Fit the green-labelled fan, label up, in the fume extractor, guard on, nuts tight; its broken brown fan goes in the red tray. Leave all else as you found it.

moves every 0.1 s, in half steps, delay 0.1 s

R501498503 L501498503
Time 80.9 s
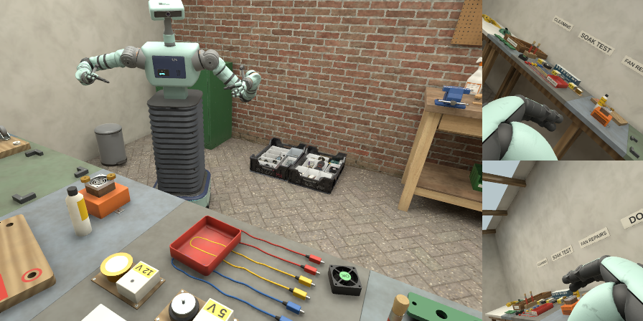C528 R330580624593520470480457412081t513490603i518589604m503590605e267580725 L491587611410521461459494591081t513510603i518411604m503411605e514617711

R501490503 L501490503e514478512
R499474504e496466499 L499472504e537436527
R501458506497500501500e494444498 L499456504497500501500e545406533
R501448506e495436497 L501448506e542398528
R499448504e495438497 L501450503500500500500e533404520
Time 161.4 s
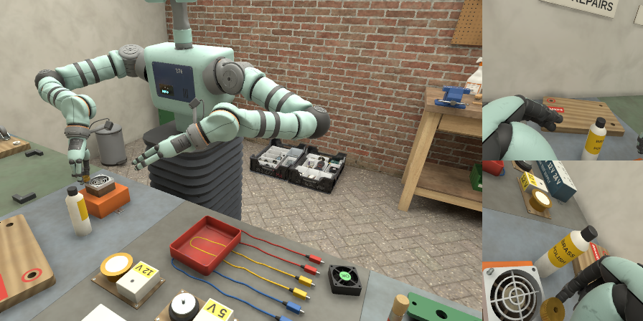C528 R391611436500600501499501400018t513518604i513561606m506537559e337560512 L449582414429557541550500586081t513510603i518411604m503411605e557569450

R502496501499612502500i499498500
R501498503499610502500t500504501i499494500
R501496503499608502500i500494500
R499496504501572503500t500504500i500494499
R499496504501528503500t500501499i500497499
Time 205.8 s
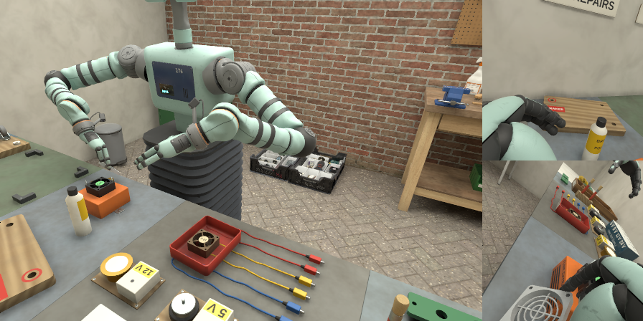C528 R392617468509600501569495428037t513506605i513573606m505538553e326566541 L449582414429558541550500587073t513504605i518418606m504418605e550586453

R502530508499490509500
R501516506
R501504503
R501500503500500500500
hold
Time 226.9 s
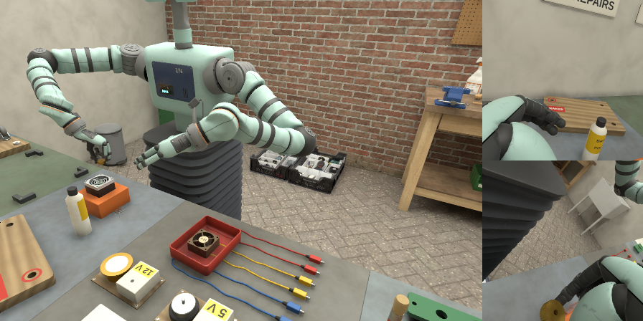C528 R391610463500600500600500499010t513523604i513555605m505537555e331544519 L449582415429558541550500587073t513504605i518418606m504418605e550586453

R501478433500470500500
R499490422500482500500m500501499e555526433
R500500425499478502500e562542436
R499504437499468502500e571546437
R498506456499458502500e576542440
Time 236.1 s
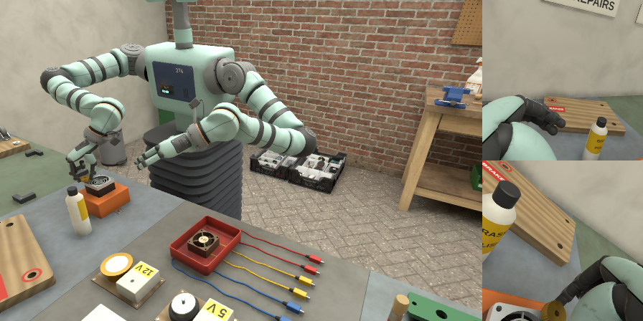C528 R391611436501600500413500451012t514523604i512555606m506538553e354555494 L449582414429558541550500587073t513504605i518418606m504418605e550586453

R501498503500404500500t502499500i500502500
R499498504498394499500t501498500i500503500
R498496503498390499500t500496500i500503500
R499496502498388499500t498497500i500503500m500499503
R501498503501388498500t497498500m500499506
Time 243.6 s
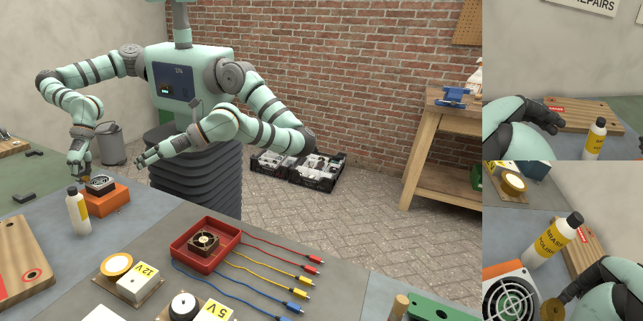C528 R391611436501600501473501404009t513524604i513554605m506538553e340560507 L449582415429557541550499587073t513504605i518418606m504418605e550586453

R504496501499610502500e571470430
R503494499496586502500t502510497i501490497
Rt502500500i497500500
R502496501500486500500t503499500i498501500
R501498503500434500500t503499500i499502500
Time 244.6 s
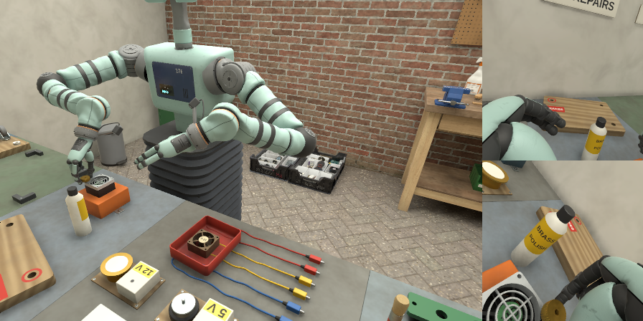C528 R391611436500600501477501403016t513520604i513559606m506538553e340561508 L449582415429557541550500587073t513504605i518418606m504418605e550586453

R499498502501388498500i500501500m500499506
R500496500499390497500m500499506
R498494499499392497500m500500505
R500494500499390497500m500500504
R501496503499388497500
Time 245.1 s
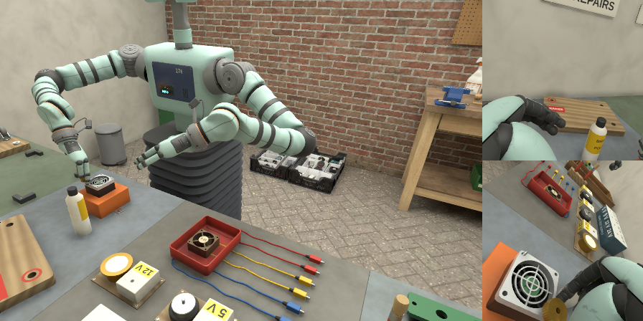C528 R391611436498600501573502431018t513518604i513561606m506536559e337560512 L449582415429557541550499587073t513504605i518418606m504418605e550586453

R502496504499388497500
R503496502499390497500
R502496501500390500500t500504501i500494500m499500501
R501496503499390502500
R501496503499414502500t500505500i500494500m500500501
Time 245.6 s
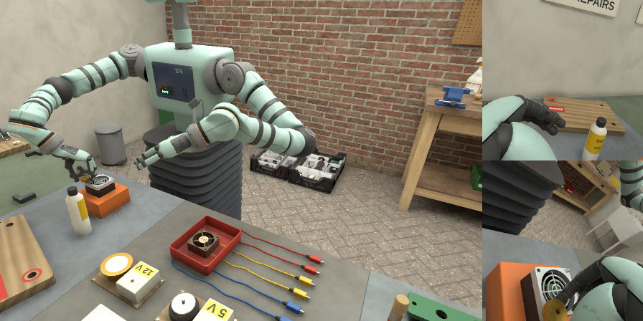C528 R391611436501600500596499529017t513518604i513560606m506536562e353562496 L449582414429557541550499587073t513504605i518418606m504418605e550586453

R499496504501458503500i500497499
Rt500506498i501492498m500500499
Rt500513496i502485495m500500498
Rt502519493i504479492m500500497
R498498503499526502500t502521493i504476491m500500497
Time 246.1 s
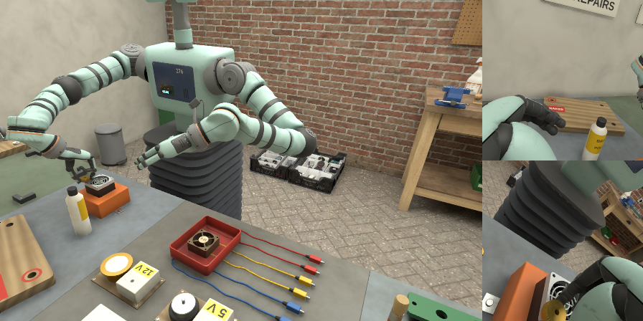C528 R391611436500600500577499563011t513523604i512556605m505536562e363560489 L449582414429557541550499587073t513504605i518418606m504418605e550586453

R498498503499570502500t503521493m500500497e443526541
R497496505500600500500t504520493m500500497
R497496505500610500500t504521493
R497498505500612500500m500500497
R497498505498612499500t505520493i503479492
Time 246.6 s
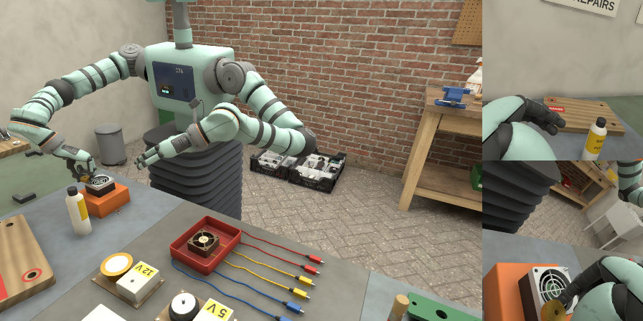C528 R391611435499600501600501504009t511524604i513554605m505536557e348565501 L449582415429557541550499587073t513504605i518418606m504418605e550586453

R498496503498612499500
R499496504498612499500t505517494i504481493m500500498
R499498504498612499500t504516495i503482494m500501498e476484525
R501498506498610499500
R503496507498610499500m500501499
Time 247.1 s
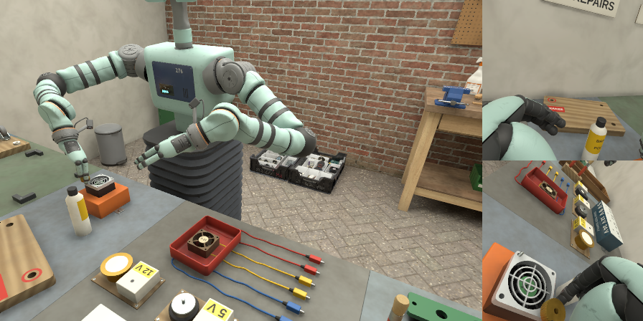C528 R391611435499600502553502415009t513524604i513555605m506537554e336563514 L449582415429557541550499587073t513504605i518418606m504418605e550586453

R502496504497612501500
R503496502497612501500
R503496502497612501500
R503496502497612501500
R503496502499612502500t503516495i503484494e571468430
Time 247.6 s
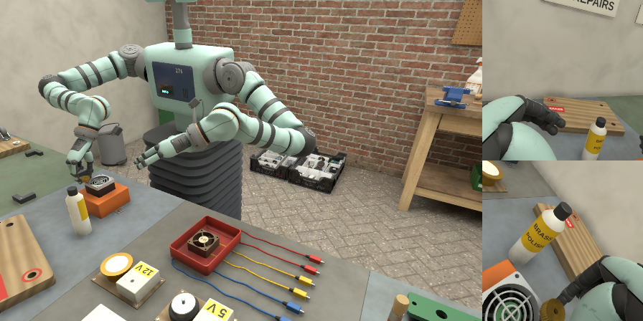C528 R391611436501600501454501411010t513523604i513554605m506538553e344563505 L449582415429557541550499587073t513504605i518418606m504418605e550586453

R503496499499586502500t501508498i501491498
R503496499499540502500t501500500i500500501
R502496501499486502500t501500500i500501500
R499498502498434499500t501499500i500501500
R498498503498402499500t501498500i500501499e438534560
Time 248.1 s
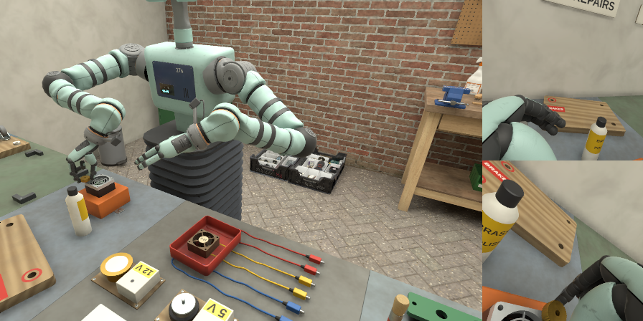C528 R391611436500600501416500446013t512522604i512557606m506538553e353559495 L449582414429557541550499587073t513504605i518418606m504418605e550586453

R497498505498392499500t500497500i500502500
R499496504498390499500t500495500i500504500m500499503
R501496503498388499500t500497500m500499506
R502496501498388499500m500499507
R499496502499390497500
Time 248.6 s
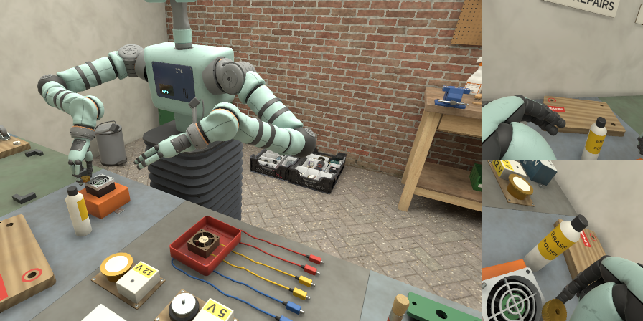C528 R391611436499600501499501400018t513518604i512560606m506537556e338563511 L449582415429557541550500587073t513504605i518418606m504418605e550586453

R497496501499390497500m500500502
R498494499499390497500m500500502
R500494500499390497500
R502496501499390497500m500500502
R507498507501388498500
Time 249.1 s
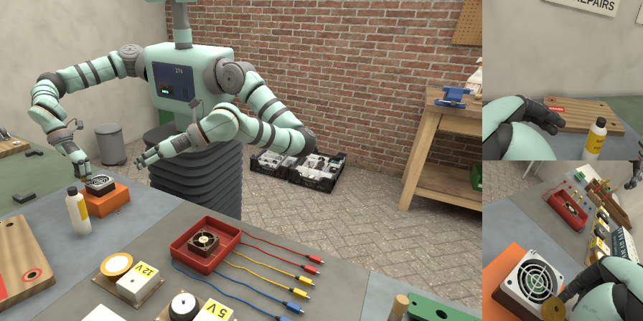C528 R390611435499600501585501448020t513517604i511562606m506536561e338563511 L449582414429557541550499587073t513504605i518418606m504418605e550586453

R512496515500386500500i502498499
R509494518499386502500t500505500i501492499
R503494509499388502500i501494500
R499498502499414502500i500496500
R497500498501458503500t499500500i500501500
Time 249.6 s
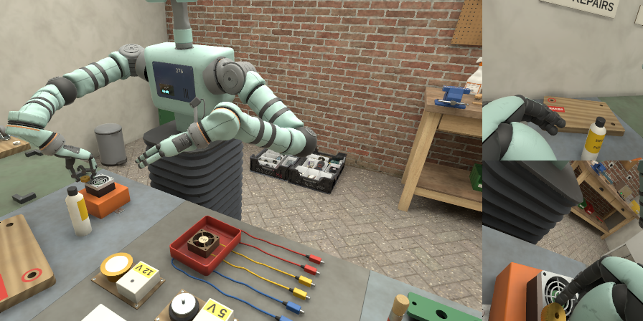C528 R392611436501600500588500548014t513520604i513556605m506536562e358562493 L450581415429557541550500587073t513504605i518418606m504418605e550586453

Rt499506499i500495499
R498498503t501513496i502487496m500500498
Rt502520494i503479493m500500497
Rt502519493i503478492
R499498502500524500500t502514496i502484495m500500497
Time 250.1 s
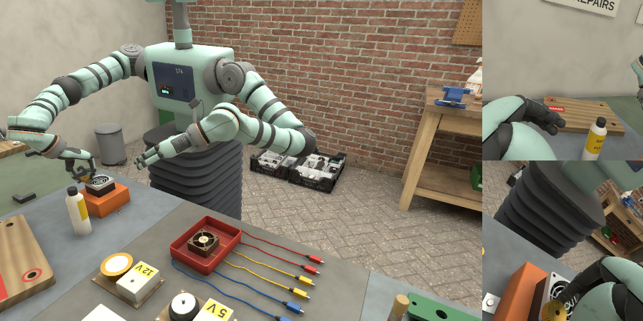C528 R391611436500600500578500563010t512524604i513556605m506536561e363561489 L449582415429557541550499587073t513504605i518418606m504418605e550586453

R499498502500570500500t502508498i502491498m500500497
R498498503500600500500t501509498i502490497
R497498505500610500500t500512497i502487497m500500497
R498498503500612500500t501514496i502485495e425506572
R498498503498612499500t502516495i502482494m500500497
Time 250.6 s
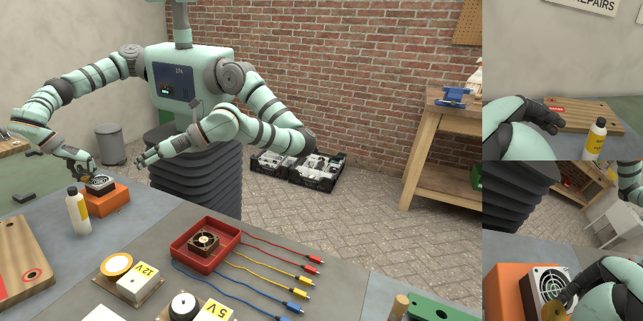C528 R391611436499600501600501503010t512524604i513556605m506536556e348565501 L449582415429557541550499587073t513504605i518418606m504418605e550586453

R498498503497610501500t503518494i503480493
R498498503498610499500t503520493i503478492m500501498
R498498503498610499500
R499498504498610499500
R499498504498610499500i504479492
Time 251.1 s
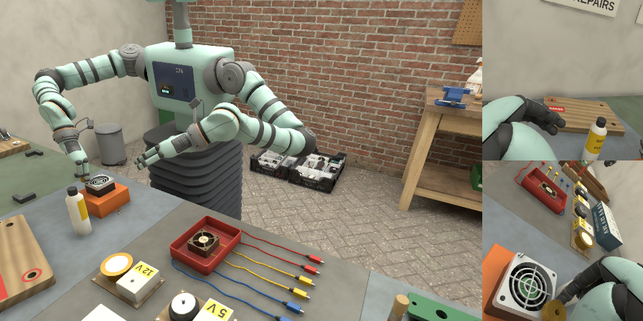C528 R391611436499600501553501415010t513524604i512555605m506537553e336559513 L449582415429557541550499587073t513504605i518418606m504418605e550586453

R499498502498612499500
R499498502499612502500
R501496503499612502500
R501496503499610502500
R500498500501610503500
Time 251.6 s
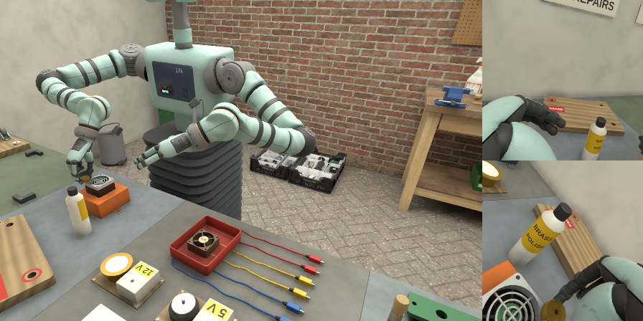C528 R391611436502600501454501411010t512524604i515555605m506537553e343559504 L449582415429557541550499587073t513504605i518418606m504418605e550586453

R500496500499586504500t502511497i500489497
R501496503t501501500i500501500
R499498502500484500500t501499500i500501500
R498498503500434500500t502499500i501502500
R498498503500404500500t502499500i501502500
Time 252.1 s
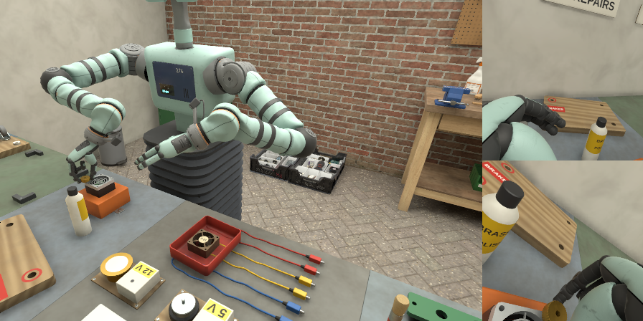C528 R391611436501600500416501446012t511522604i515556605m506537553e353556495 L449582414429557541550499587073t513504605i518418606m504418605e550586453

R498498503500392500500t501498500i501503500
R498496503500388500500t500497500i500503500
R499496502498388499500i500501500e454496554
R501496503498388499500t500498500i498501500m500499504
R501498503499390497500m500499506
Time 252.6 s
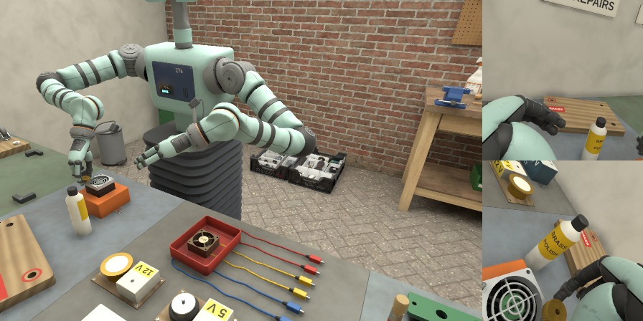C528 R391611436500600501499501400017t512519604i516560605m506537553e338561511 L449582415429557541550500587073t513504605i518418606m504418605e550586453

R497496501499390497500i498501500m500499506
R496496499499390497500m500500505
R500496500499390497500i499501500m500501504
R503496502499390497500
R507496507501388498500
